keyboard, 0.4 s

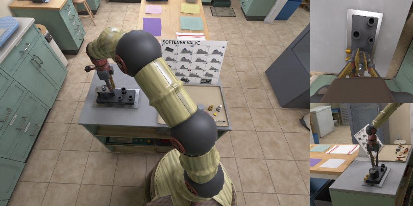R -268 736 554, 0 100 0, 11 0 -99, 14. Camera 861, 0 86 52, 100 0 0

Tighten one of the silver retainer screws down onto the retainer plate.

> a2 r1 w2 q48
